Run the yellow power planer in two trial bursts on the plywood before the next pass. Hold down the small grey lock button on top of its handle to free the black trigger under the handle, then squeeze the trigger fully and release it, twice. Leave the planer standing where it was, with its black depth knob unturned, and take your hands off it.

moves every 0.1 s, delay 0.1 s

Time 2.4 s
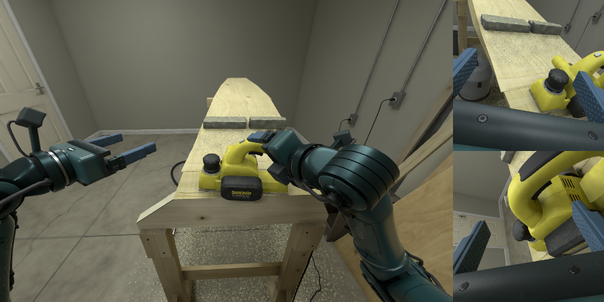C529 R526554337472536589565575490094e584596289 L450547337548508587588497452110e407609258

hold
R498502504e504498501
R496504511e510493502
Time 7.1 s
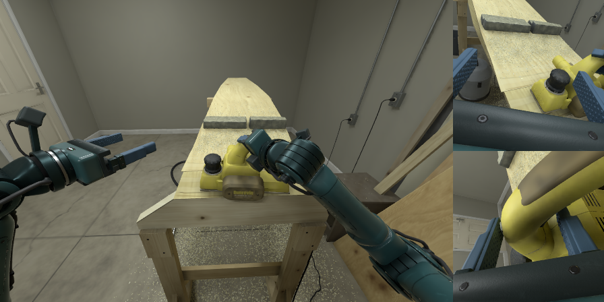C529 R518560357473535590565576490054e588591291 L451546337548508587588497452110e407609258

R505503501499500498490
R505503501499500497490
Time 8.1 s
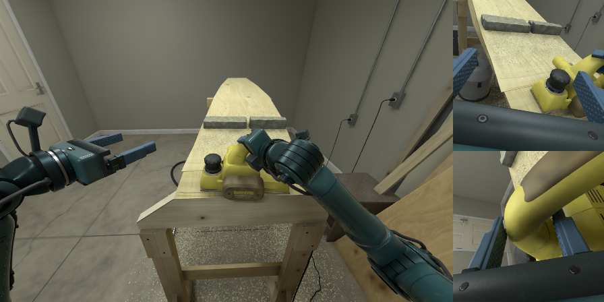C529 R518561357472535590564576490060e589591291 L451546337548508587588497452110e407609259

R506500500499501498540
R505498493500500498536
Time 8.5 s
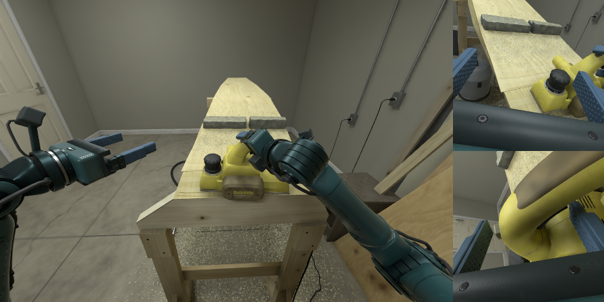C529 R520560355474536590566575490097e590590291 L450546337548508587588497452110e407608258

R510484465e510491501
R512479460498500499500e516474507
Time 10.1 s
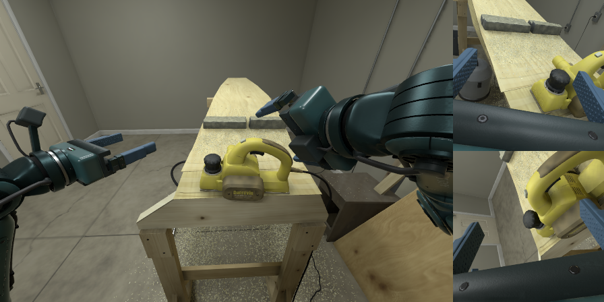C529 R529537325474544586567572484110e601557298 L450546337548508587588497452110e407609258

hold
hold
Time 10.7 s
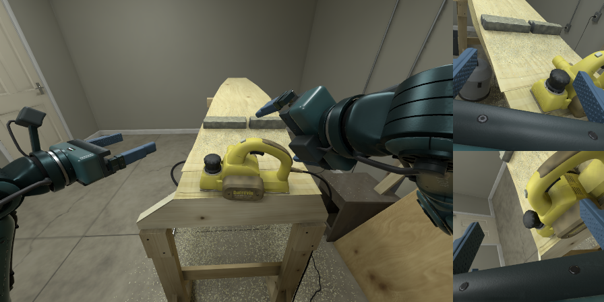C529 R529537325474544586567572484110e601557298 L450546337548508587588497452110e407609258

hold
hold
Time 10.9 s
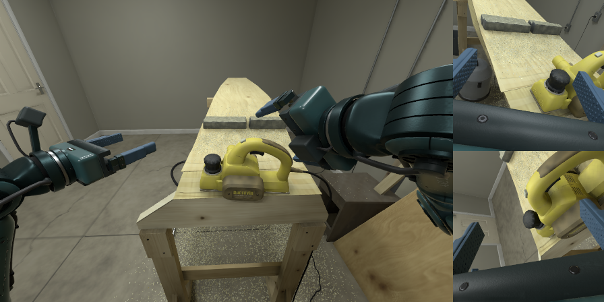C529 R529537325474544586567572484110e601557298 L450546337548508587588497452110e407609258

hold
hold
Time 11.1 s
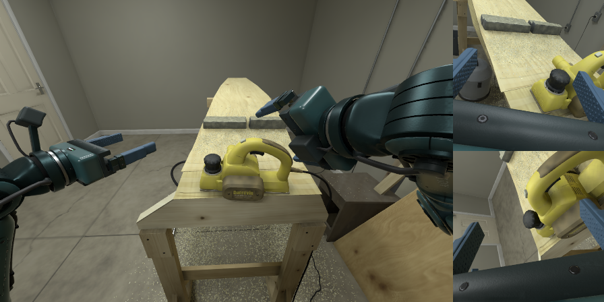C529 R529537325474544586567572484110e601557298 L450546337548508587588497452110e407609258

hold
hold
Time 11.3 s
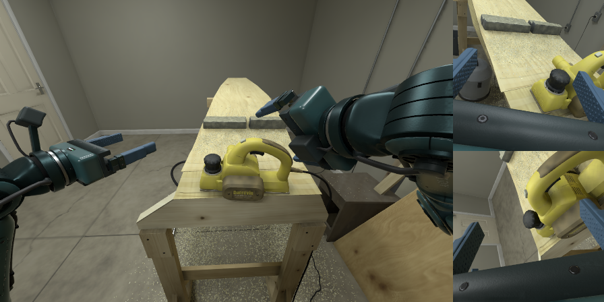C529 R529537325474544586567572484110e601557298 L450546337548508587588497452110e407609258

done
